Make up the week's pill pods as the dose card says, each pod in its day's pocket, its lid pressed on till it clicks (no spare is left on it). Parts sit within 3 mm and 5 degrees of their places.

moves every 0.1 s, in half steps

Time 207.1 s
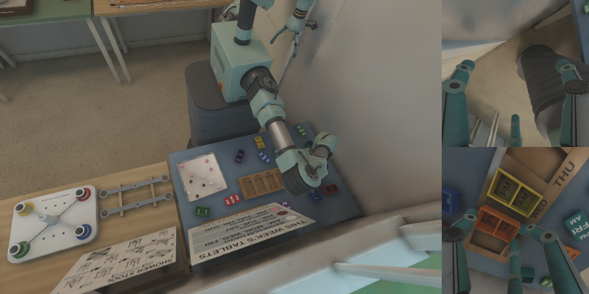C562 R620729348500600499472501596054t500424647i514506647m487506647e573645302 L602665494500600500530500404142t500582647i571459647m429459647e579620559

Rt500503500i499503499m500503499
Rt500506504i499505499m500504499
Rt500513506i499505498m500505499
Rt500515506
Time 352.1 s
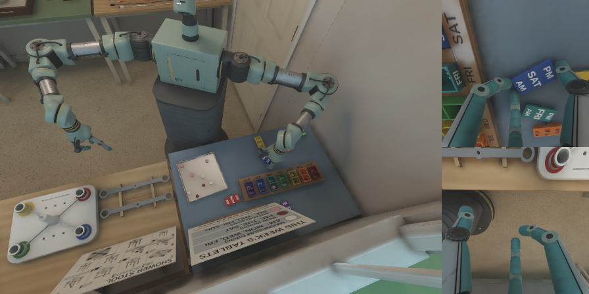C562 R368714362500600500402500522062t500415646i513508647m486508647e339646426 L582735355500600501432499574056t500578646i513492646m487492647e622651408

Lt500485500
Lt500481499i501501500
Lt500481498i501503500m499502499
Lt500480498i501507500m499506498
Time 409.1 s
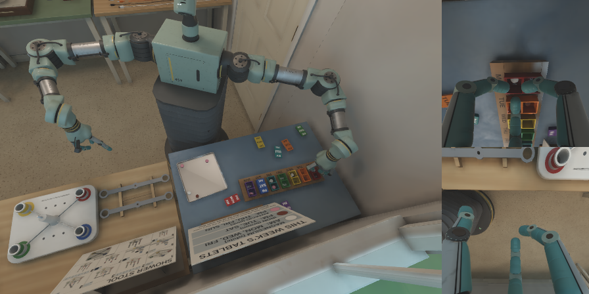C562 R368714362500600500402500522062t500415646i513508647m486508647e339646426 L637726344500600500569500428023t500520632i517490632m483490632e622648410

L499470502
hold
L499492502
hold
hold
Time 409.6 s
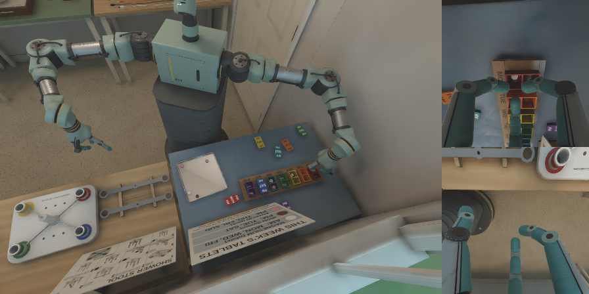C562 R368714362500600500402500522062t500415646i513508647m486508647e339646426 L637724344500600500569500428023t500520632i517490632m483490632e622647411

L490496503
L479496505500502500500
L448496508
L413498510499504502500
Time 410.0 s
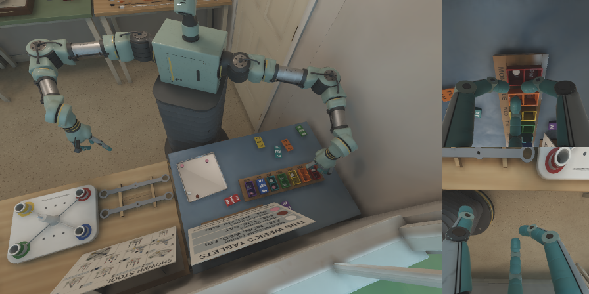C562 R368714362500600500402500522062t500415646i513508647m486508647e339646426 L633724344500600500569500428023t500520632i517490632m483490632e622647412

L371498513499508502500e504502512
L342498517500510500500e503506503
L321498520500510500500
L312498520500510500500
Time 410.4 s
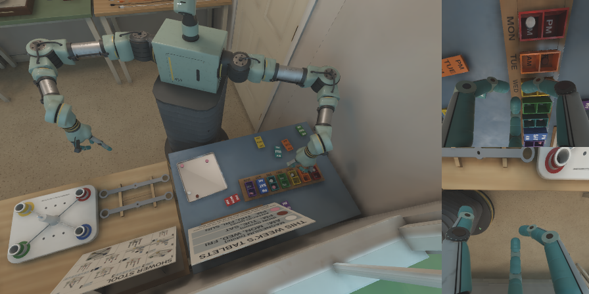C562 R368714362500600500402500522062t500415646i513508647m486508647e339646426 L608724346501600500565500424023t500520632i517490632m483490632e623647413

L310500522499510502500
L311500520499510502500
L311500520501510503500
L312500520502510501500
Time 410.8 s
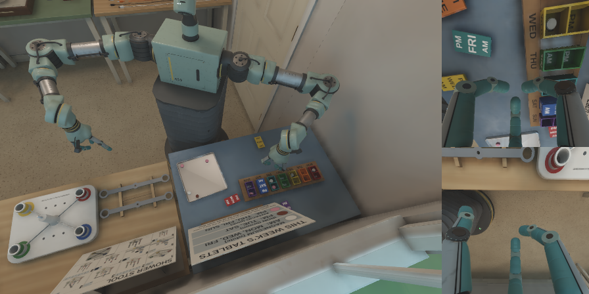C562 R368714362500600500402500522062t500415646i513508647m486508647e339645426 L578724349500600500561500421023t500520632i517490632m483490632e621649405

L312498520501510503500
L312498520499510502500e436534360
L312500520499510502500e417536348
L312498520500512500500e393536337
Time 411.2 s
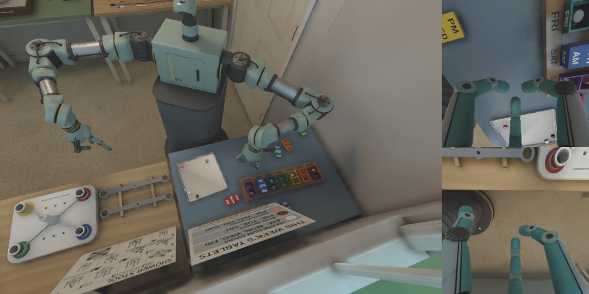C562 R368714362500600500402500522062t500415646i513508647m486508647e339646426 L551725351500600500557500418023t500520632i517490632m483490632e613655384

L312498520500510500500
L312500520500510500500
L317508520499510502500
L329516521499510502500
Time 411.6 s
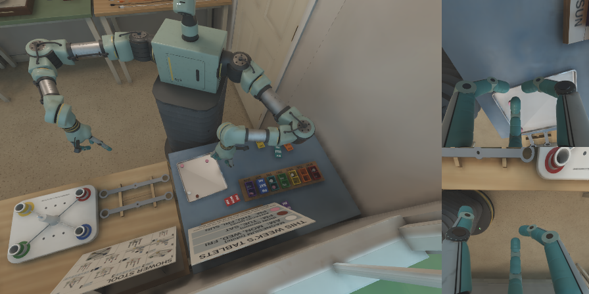C562 R368714362500600500402500522062t500415646i513508647m486508647e339645426 L522725353501600500552500415023t500520632i517490632m483490632e591662358

L361530517501508503500
L396542514
L439540509499504502500
L470530506
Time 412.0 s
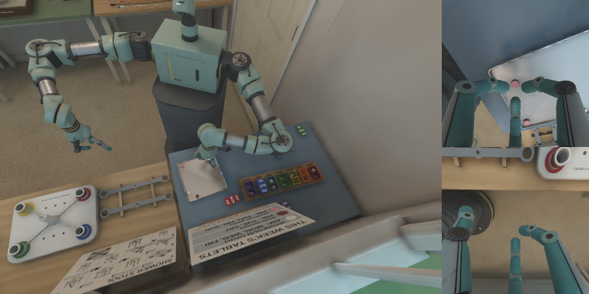C562 R367715362500600500402500522062t500415646i513508647m486508647e339645426 L501731355500600500549500413023t500520632i517490632m483490632e572669347

L490516503
hold
hold
hold
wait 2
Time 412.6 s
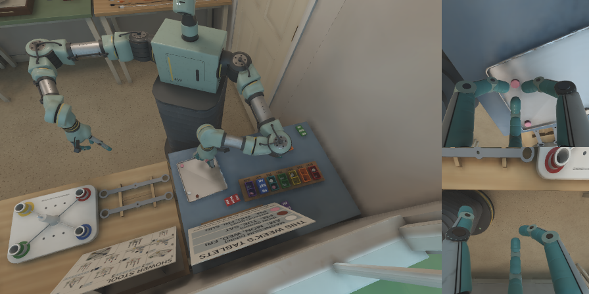C562 R367714362500600500402500522062t500415646i513508647m486508647e339645426 L501733355500600500548500412023t500520632i517490632m483490632e570671347

hold
L504498501
hold
L504500501
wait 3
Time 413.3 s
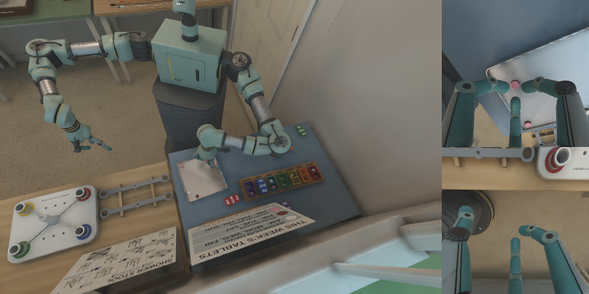C562 R368714362500600500402500522062t500415646i513508647m486508647e339645426 L501733355500600500548500412023t500520632i517490632m483490632e571671347

L502504501
L502512501
L501520503
L501524503
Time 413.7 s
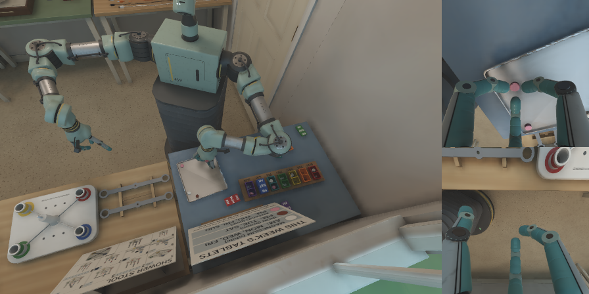C562 R368714362500600500402500522062t500415646i513508647m486508647e339645426 L501736355500600500548500412023t500520632i517490632m483490632e571672347

L501522503
L502518501
L502510501500500500500
hold
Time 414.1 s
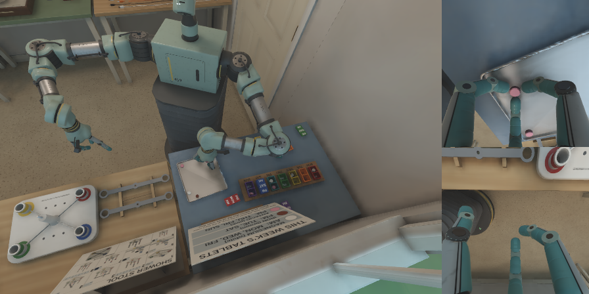C562 R368714362500600500402500522062t500415646i513508647m486508647e339645426 L501738355500600500548500412023t500520632i517490632m483490632e571674348

hold
Lt500496500i497502500m504502500
Lt500495500i496502500
Lt500495500m504502500
L501500503t500496500i496502500m504502500
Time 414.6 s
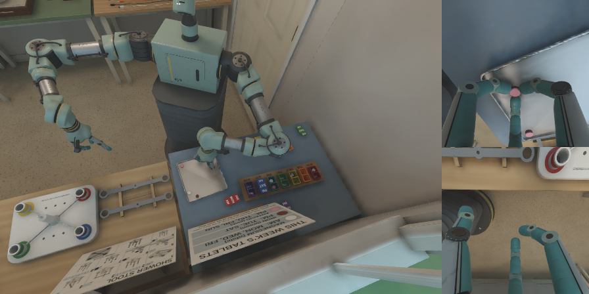C562 R367714362500600500402500522062t500415646i513508647m486508647e339645426 L501738355500600500548500412015t500515633i514492633m486492633e571674348

Lt500501500i499500500m501500500
Lt500498498i495503497m505503497
Lt500495496i491505494m509505494
Lt500492495i489506492m511506492
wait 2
L502490501
